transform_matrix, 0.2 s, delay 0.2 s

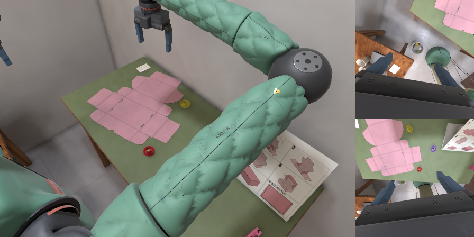R 700 55 499, 0 0 -100, 0 -100 0, 110. L 413 636 407, 0 0 -100, 0 -100 0, 110. Base. Camera 114 -418 959, 54 36 -76, 53 -85 -2
right matrix: 1.000 0.000 -0.002 0.700 0.000 -1.000 -0.002 0.055 -0.002 0.002 -1.000 0.499; gripper: 0.110
left matrix: 1.000 0.000 -0.002 0.413 0.000 -1.000 -0.002 0.636 -0.002 0.002 -1.000 0.407; gripper: 0.110
base: 0.000 0.000 0.000

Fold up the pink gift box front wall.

right matrix: 1.000 0.000 -0.003 0.700 0.000 -1.000 -0.002 0.055 -0.003 0.002 -1.000 0.499
left matrix: 1.000 0.001 -0.002 0.413 0.001 -1.000 -0.001 0.636 -0.002 0.001 -1.000 0.407
base: 0.014 0.000 0.025
